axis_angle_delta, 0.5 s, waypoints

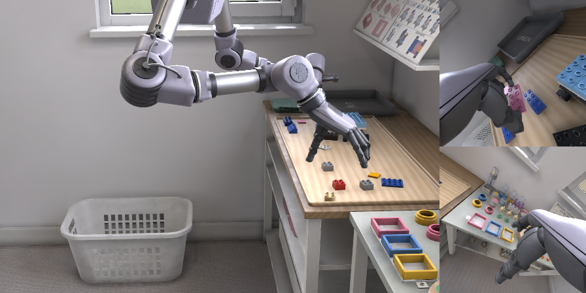R 397 -406 254, 0 0 -100, 100 0 0, 96, tips 15 -12 123, 26 105 124, 5 106 125, -16 106 122, -40 102 103. L 377 552 92, 0 0 -100, -3 -100 0, 34, tips 14 -12 113, 24 -80 114, 5 -44 66, -12 -42 59, -28 -39 53. Base. Camera 306 -1675 732, -13 93 -34, 99 13 -1

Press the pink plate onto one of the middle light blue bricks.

left position: 4.4 -2.5 1.9; rotation: -0.01 0.01 -1.00 20.7; gripper: 2.0; thumb: 0.2 -2.0 -0.4; index: -0.2 1.9 -0.6; middle: 0.0 0.0 -0.1; ring: 0.0 -0.1 -0.2; little: 0.0 0.0 -0.2
base: 0.0 0.0 0.0
